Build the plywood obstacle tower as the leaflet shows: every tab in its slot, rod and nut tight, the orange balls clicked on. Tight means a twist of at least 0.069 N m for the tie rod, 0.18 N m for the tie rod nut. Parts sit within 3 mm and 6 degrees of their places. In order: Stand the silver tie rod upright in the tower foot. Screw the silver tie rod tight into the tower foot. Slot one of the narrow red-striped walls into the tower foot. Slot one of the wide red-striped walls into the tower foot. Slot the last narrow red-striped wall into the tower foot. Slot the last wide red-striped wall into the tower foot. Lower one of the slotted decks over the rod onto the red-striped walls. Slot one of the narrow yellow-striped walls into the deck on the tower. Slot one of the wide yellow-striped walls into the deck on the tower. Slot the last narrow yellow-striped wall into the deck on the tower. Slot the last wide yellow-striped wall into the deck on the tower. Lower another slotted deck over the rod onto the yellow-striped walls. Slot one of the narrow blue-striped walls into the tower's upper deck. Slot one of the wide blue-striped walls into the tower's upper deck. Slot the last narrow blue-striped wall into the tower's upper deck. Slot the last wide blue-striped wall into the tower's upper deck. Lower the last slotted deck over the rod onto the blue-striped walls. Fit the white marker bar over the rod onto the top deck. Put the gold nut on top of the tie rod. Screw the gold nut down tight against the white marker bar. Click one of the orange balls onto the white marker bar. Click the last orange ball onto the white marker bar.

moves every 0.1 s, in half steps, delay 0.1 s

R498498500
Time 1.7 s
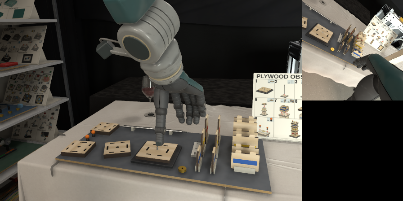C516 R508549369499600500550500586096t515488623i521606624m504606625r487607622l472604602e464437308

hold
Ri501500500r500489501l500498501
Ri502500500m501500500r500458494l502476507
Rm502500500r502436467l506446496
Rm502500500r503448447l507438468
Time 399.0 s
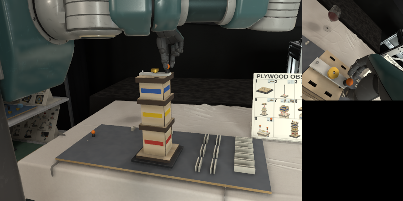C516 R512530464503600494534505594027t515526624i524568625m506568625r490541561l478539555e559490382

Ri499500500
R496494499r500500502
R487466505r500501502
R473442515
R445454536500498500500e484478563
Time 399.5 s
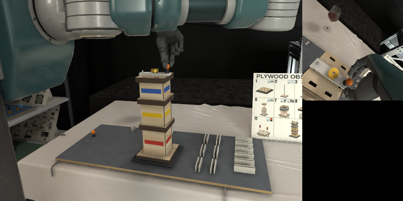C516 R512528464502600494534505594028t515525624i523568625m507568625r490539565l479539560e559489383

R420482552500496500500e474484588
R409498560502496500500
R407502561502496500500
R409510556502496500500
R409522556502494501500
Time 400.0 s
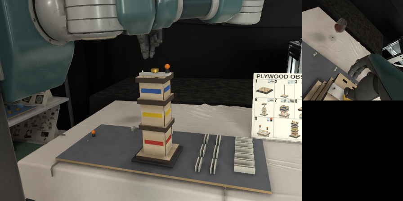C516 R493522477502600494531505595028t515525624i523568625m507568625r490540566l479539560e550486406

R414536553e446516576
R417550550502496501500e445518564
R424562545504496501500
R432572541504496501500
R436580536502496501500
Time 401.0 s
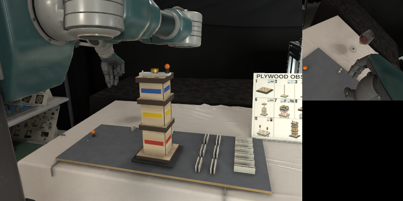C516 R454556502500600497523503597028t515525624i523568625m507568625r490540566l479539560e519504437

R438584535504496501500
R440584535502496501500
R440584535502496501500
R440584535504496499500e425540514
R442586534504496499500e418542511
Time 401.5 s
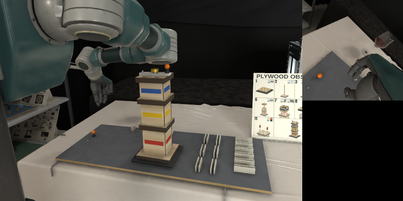C516 R440576510500600498520502598028t515525624i523568625m507568625r490540566l479539560e505514441

R446586533502496501500e419564495
R458594524502496501500e423584479
R473596515
R487564505
hold
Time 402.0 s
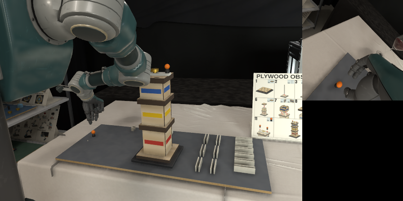C516 R427600518499600499517501599028t515525624i523568625m507568625r490540566l479539560e485530440

R502502500
hold
hold
R500512498
R500526498
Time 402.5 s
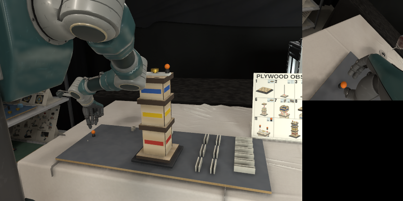C516 R427603518499600500517500599028t515525624i523568625m507568625r490540566l479539560e483532439

R499532496
R497528497
R499524496
R500520498
hold
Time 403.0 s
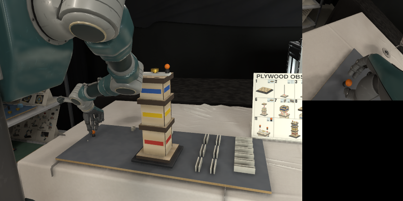C516 R426610518499600500517500599028t515525624i523568625m507568625r490540566l479539560e480534437

R500504498
hold
hold
Rt500505500i500495500m500495500
hold
Rt500505500i500495500m500495500
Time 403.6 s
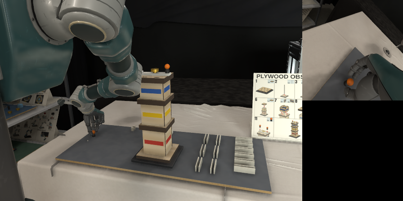C516 R427611518499600500517500599023t515527624i523566625m507566625r490540566l479539560e479535437

Rt500505500i500495500m500495500
Ri500495500m500495500
Rt500504500i500495500m500495500
Rt499500500i500494500m499500500
Rt500504498i500499499m499498499
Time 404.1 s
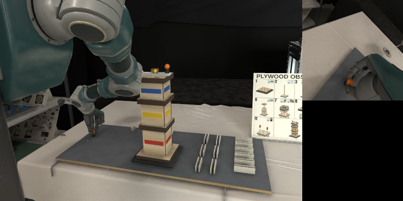C516 R427611518499600500517500599013t515532625i524559626m507560626r490540566l479539560e479535437

Rt500509497i499498498m500497498r500500498l500501498
Rt501512496i499498498m500495498r500500497l501500497
Rt501509498m500496499l501500497
Rt501508498r500500497l501500497
Ri500496499m500496498r500500497
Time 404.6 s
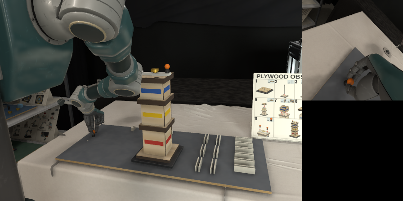C516 R427611518499600500517500599011t515533624i523559625m506560626r490540563l479539557e479535437

Rl500500498
R500494498m500495498r500500497l500500498
R500484498t501508498i499496499l500500498
R500468498t501509498r500501497l500501498
R500452500l500501498
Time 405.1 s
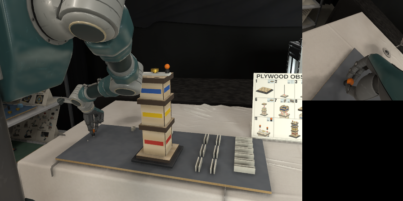C516 R426609518499600500517500599011t516533624i524559625m506560625r490540559l479539553e480534437

R500456500
R500476498i499495498r500501499l500501499
Rl500501499
R500498498t501510497
Rr499501499l500501499
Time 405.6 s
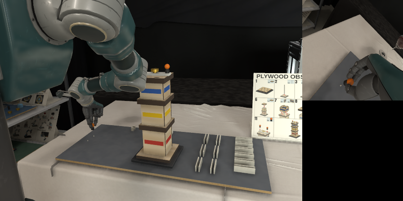C516 R427603518499600500517500599011t516533624i524559625m506559625r490541557l478541551e483532438

R500474498e508484508
R500432498t501511497r499501499e522468515
R503400497m499494497r500501499e535458518
R508392492e537456518
R525396482500502498500
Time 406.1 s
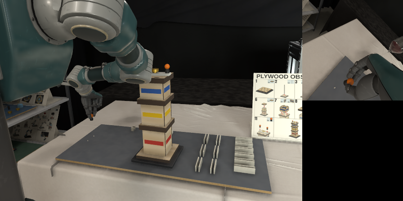C516 R428585517499600500517500599010t516534624i524559625m506559625r490543556l478542551e490525442

R540404468498504499500
R555418456498504499500
R566428449498506499500e579470486
R572434446497506497500
R571436444497506497500
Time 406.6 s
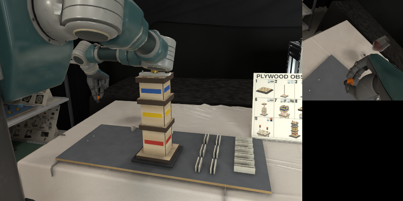C516 R440566508501600500521500598010t516534624i524559625m505559625r490543556l478542551e505518440

R571438444497506497500
R571438444497506497500
R572438446497506497500e568466466
R572438446497506497500e569464461
R572436446497506497500e566466458
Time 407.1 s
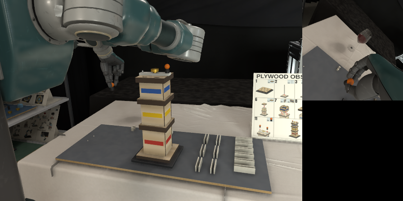C516 R460549494503600499526500597010t516534624i524559625m505559625r490543556l478542551e524511432

R571438444497506497500e561468455
R569436445497506497500e560468451
R570436447497506497500t500511497m501495498e557468447
R570436447497506497500e555464444
R572436446497506497500
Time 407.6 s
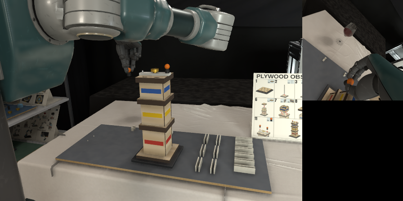C516 R481531479506600497531501595010t516534625i524559625m506559625r490543556l478542551e542500417

R559454453498506499500
R540486468498504499500
R519508483
R505508495
hold
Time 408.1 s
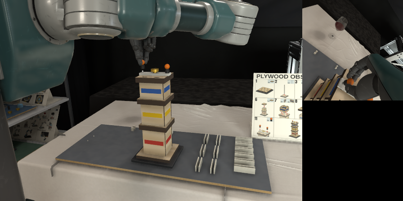C516 R491527471507600496534502594010t516534625i524559625m507559625r490543556l478542551e548497408

hold
hold
R496504499
R494508499498500499500
R494510499
R496508499
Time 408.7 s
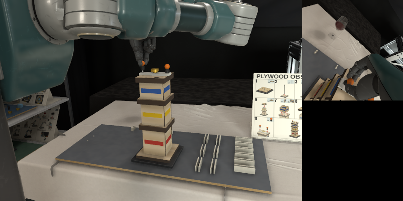C516 R490528472507600495534502594010t516534625i524559625m507559625r490543556l478542551e548498409

R498506499
hold
hold
hold
hold
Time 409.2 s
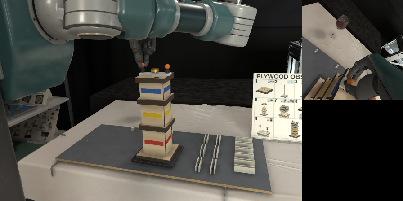C516 R490529472507600495534503594010t516534625i524559625m507559625r490543556l478542551e548499409

hold
hold
R496498499
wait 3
R498504499t500517494i498493498m499492497
R498508499t501519493i498492498m499491496
R498510499t501520492i498490497m499490495
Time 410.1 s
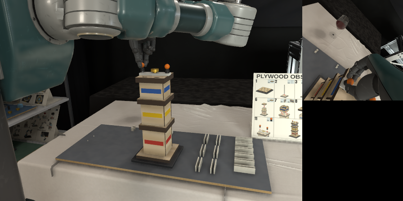C516 R490529472507600495534503594010t516534624i524559625m507559625r490543556l478542551e548499409

R498508499
R498508499t501519493
hold
hold
R498502499
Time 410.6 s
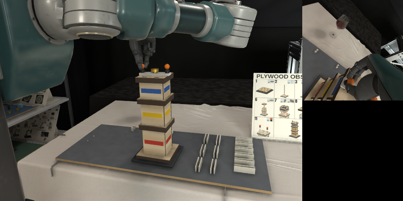C516 R490531472507600495534502594009t516534624i524558625m506559625r490543556l478542551e548499409

R498500499
R496496499
R495494497
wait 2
Rt501515495i499493498m500492497
Rt500505499i500498499m500497499
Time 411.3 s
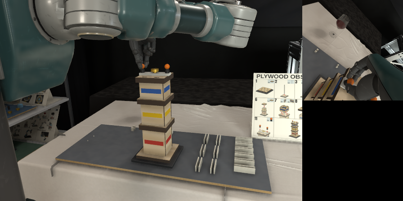C516 R490530472507600495534503594009t516534624i524559625m506559625r490543556l478542551e548499409

Rt500499500i500501500m500501500
Rt500499500
Rt500498500i499502500m500501499
Rt500498500i500502500m500502500
Rt500495500i500506500m500505500r500499501l500499501
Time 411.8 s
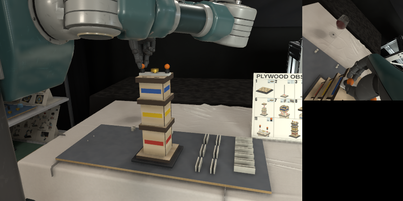C516 R490530472507600495534503594015t515532624i524561626m506562625r490543556l478542551e548499409

Rt500489500i500511500m500512500r500499502
Rt500489500i500512500m500512500r500500505l500499504
Ri500508500m500508500r500499504l501497505
Rm500502500r500499507l501498506
Rt500498500l501500503
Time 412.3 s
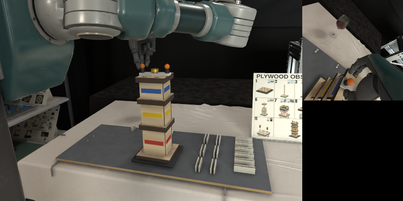C516 R490530472507600495534503594039t515521624i524574626m506575626r490541560l478539555e548499409

Rr500499505l500501503
Rr500500502l500500502
hold
hold
R498492499
R498464499
